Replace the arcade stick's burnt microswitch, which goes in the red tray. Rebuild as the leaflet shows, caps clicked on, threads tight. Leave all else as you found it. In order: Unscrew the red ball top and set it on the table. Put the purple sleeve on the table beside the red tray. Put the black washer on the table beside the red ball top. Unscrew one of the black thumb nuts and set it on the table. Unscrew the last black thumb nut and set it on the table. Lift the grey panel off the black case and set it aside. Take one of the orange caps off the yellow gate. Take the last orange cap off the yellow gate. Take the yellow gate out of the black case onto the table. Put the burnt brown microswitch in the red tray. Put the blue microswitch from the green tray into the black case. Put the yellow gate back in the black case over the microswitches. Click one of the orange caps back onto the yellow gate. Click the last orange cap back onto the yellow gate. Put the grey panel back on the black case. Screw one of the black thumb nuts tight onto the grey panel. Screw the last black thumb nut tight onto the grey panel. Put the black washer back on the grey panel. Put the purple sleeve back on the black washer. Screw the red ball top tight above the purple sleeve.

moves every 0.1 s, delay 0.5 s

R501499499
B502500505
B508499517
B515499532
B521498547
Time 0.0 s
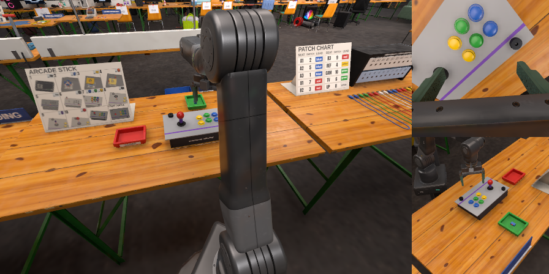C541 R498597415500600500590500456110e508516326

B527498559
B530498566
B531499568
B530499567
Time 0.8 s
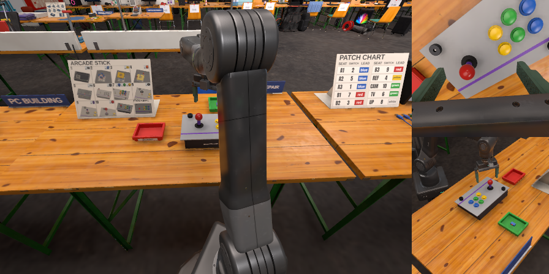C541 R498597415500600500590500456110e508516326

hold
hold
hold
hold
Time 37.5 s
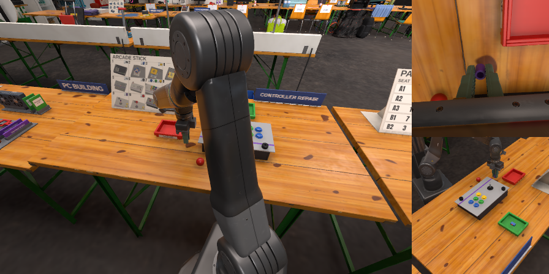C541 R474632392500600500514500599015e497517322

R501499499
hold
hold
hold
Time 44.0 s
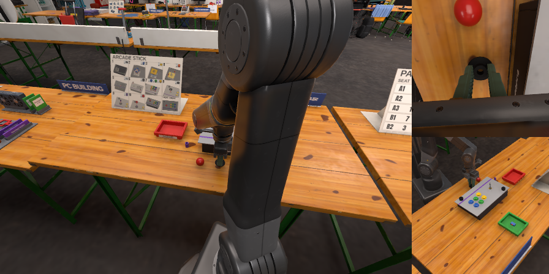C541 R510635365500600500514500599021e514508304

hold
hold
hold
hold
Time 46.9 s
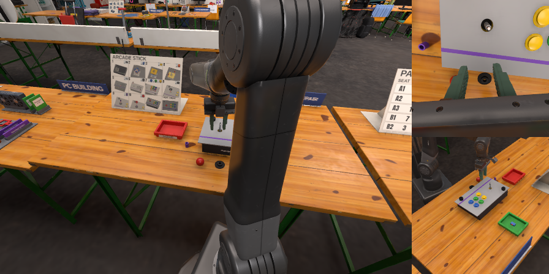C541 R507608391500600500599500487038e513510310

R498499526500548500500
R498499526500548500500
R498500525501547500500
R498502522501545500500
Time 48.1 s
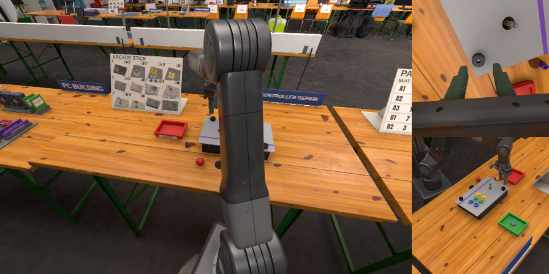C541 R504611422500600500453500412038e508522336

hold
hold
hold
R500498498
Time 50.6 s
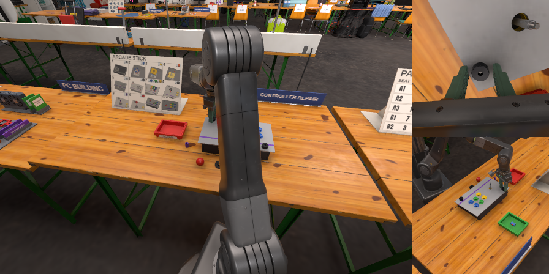C541 R504623423500600500453500412024e508524339

R500499499500449500500
R500499499500449500500
R500499498500448500500
R500499498500448500500
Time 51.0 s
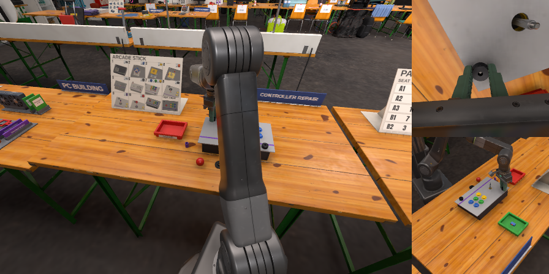C541 R504623423500600500457500410023e507524339

R500499498500448500500
R500499498500448500500
R500499498500449500500
R500499498500449500500
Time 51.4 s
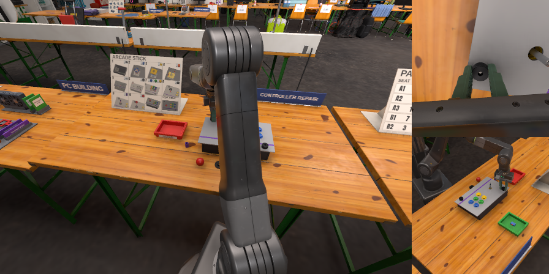C541 R504623423500600500532500405023e507524339

R500499498500448500500
R501499498500448500500
R501499498500448500500
R501499498500448500500
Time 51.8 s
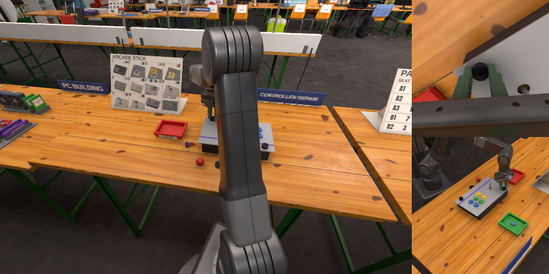C541 R504623423500600500590500456023e507524339

R501499498500449500500
R501499498500449500500
R501499498500448500500
R501499498500448500500
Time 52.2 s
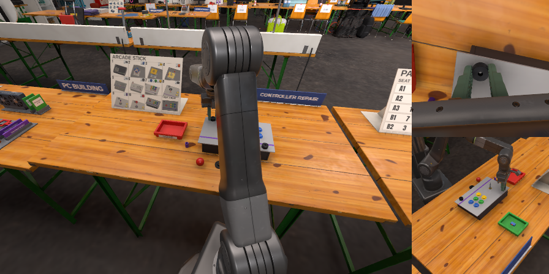C541 R504623423500600500595500532023e507524339

R501499498500448500500
R501499498500448500500
R501499499500449500500
R501499499501449500500
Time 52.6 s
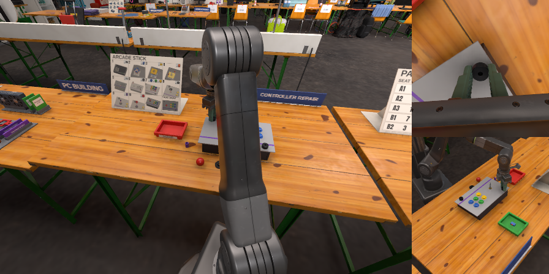C541 R504623423500600500544500590023e507524339

R501499499501448500500
R501499499500448500500
R501499499500448500500
R501499499501452500515
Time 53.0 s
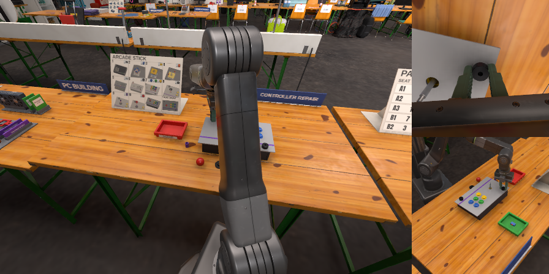C541 R504622423500600500467500595023e507524339

R501499499501469500512
R501499499500487500500
R501499499500496500500
hold
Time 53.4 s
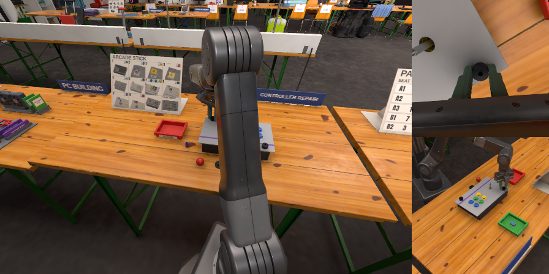C541 R504622423500600500410500544023e507524339

hold
hold
hold
hold
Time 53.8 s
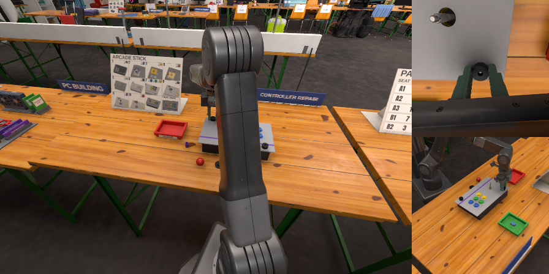C541 R504622423500600500400500506038e507524339

R500499499500522500500
R500499499500544500500
R500499499500552500500
R501499499500553500500
R501499499500553500500
R500499498500553500500
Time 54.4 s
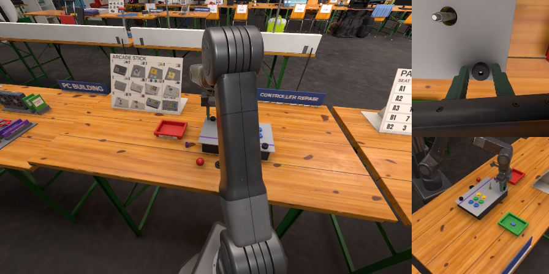C541 R504622423500600500401500510035e507524339

R500499498500552500500
R500499499500552500500
R501499499500553500500
R501499499500553500500
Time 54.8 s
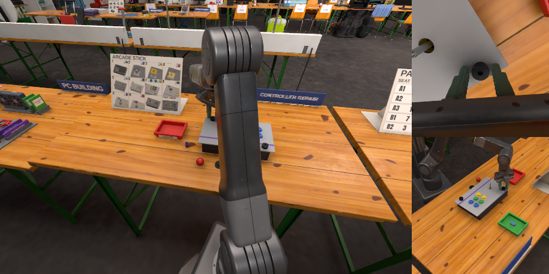C541 R504622423500600500437500578035e507524339

R501499499500552500500
R500499499500552500500
R500499499500553500500
R500499498500553500500
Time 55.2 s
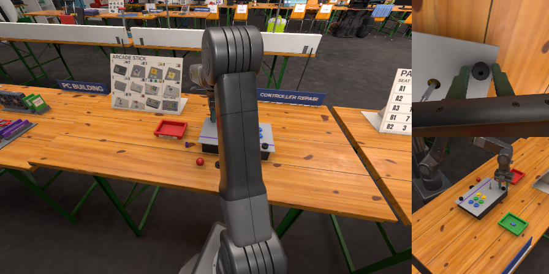C541 R504622423500600500512500599035e507524339

R501499498500553500500
R500499499500552500500
R500499499500552500500
R500499499500553500500
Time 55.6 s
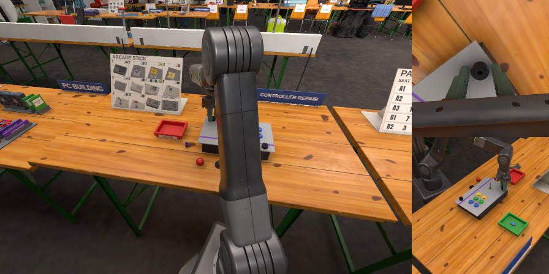C541 R504622423500600500579500561035e507524339

R501499499501553500500
R501499499501553500500
R500499498500552500500
R500499498500552500500
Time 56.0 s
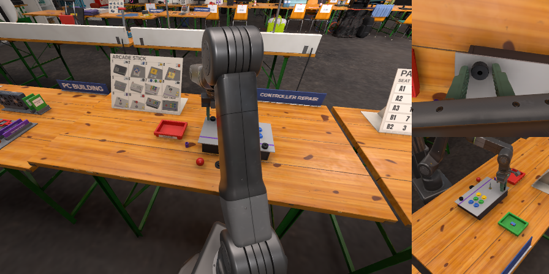C541 R504622423500600500599500486035e507524339

R501499499500553500500
R501499499500553501500
R500499499501552500500
R500499499501549500480
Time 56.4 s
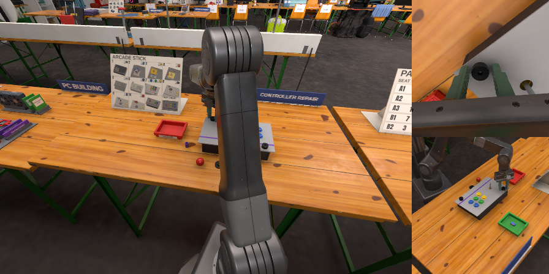C541 R504622423500600500558500419035e507524339

R500499498500532500500
R501499498500514500500
hold
hold
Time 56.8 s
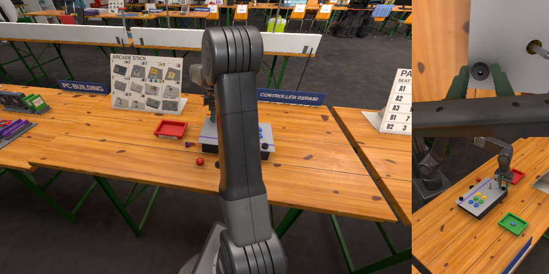C541 R504622423500600500482500402035e507524339

hold
hold
R500499499500478500500
R500499499500455500500
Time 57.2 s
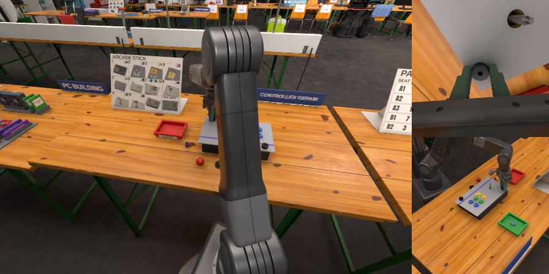C541 R504622423500600500445500417025e507524339

R500499499500448500500
R500499499500448500500
R500499499500447500500
R500499499500447500500
R500499498500447500500
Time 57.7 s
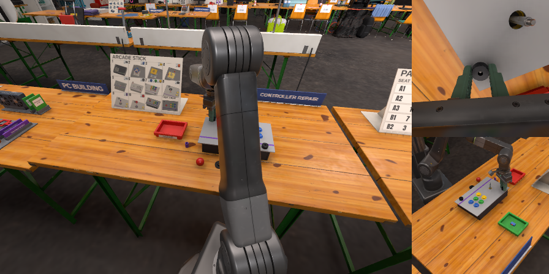C541 R504622423500600500466500406025e507524339

R500499498500447500500
R500499498500447500500
R501499498500447500500
R501499498500448500500
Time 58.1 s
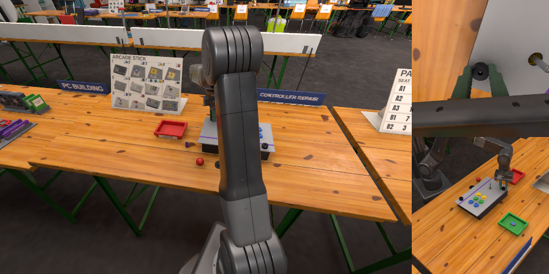C541 R504622423500600500544500410025e507524339

R501499498500448500500
R501499498500447500500
R501499498500447500500
R501499498500447500500
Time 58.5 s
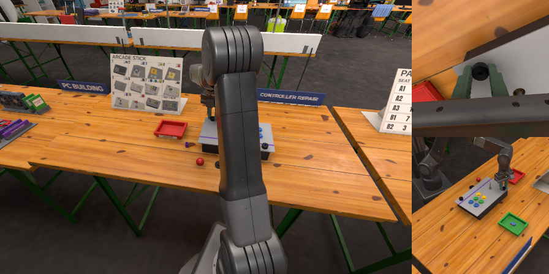C541 R504622423500600500595500469025e507524339

R501499498500447500500
R501499498500448500500
R501499498500448500500
R501499498500447500500
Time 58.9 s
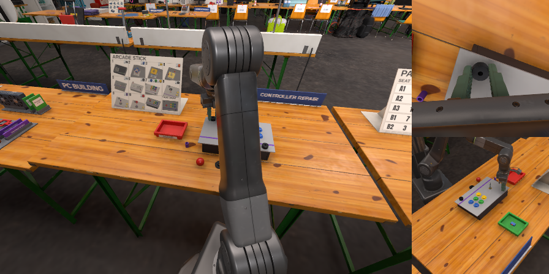C541 R504622423500600500589500547025e508524339

R501499499500447500500
R501499499500447500500
R501499499500447500500
R501499499500447500500
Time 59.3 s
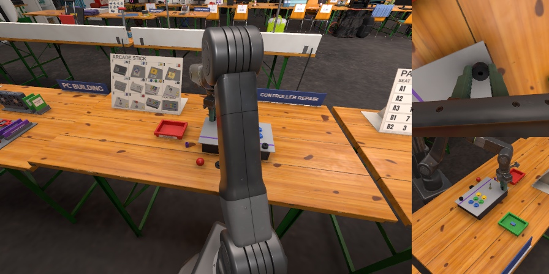C541 R504622423500600500529500596025e508524339

R501499499500447500500
R501499499500448500500
R501499499500451500515
R501499499500468500510
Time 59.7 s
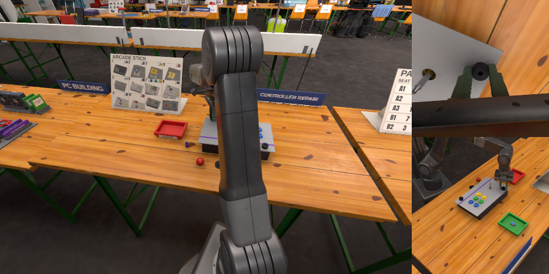C541 R504622423500600500450500587025e507524339

R501499499500486500500
hold
hold
hold
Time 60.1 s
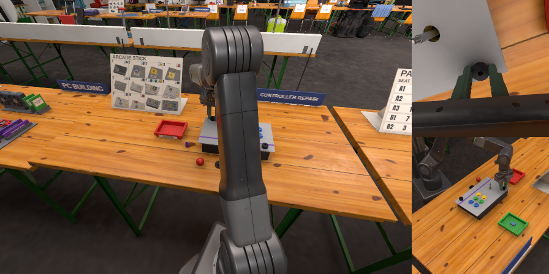C541 R504622423500600500403500526025e507524339

hold
hold
R500499499501522500500
R500499499501544500500
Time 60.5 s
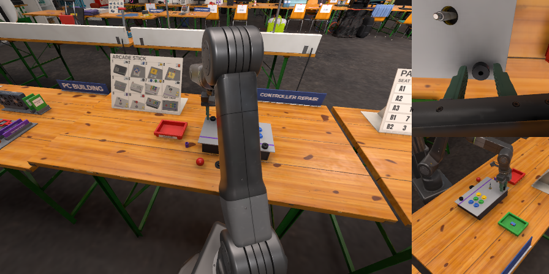C541 R504622423500600500400500505035e507524339

R500499498500552500500
R501499499500553500500
R501499499500553500500
R501499499500553500500
R500500499500553500500
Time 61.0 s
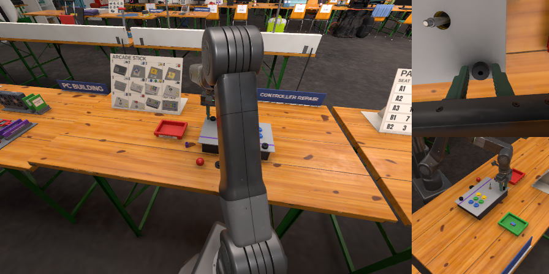C541 R504622423500600500407500537035e507524339

R500500499500552500500
R500499498500552500500
R501498498500553500500
R501499499500553500500
